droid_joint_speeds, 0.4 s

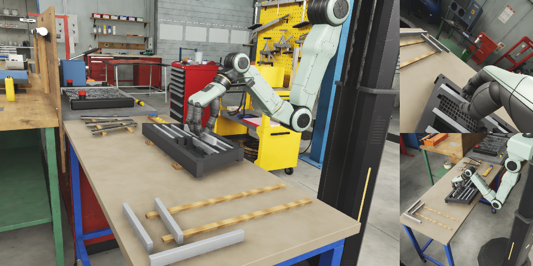R joints -16 6 126 6 -93 -6, 538 175 119, 5 3 -100, 91 42 5, 7, tips 19 42 148, 30 67 150, 8 68 150, -13 52 67. Torso joints 685. Base. Camera 667 1161 398, -12 -95 -28, -99 11 5

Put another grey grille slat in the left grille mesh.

[0.04, -0.09, -0.08, -0.01, 0.17, 0.01, 1.00, 0.000, 0.000, 0.000, 0.000, 0.000, 0.000, 0.000, 0.000, 0.000, 0.000, 0.000, 0.000, 0.000, 0.000, 0.000, 0.000]
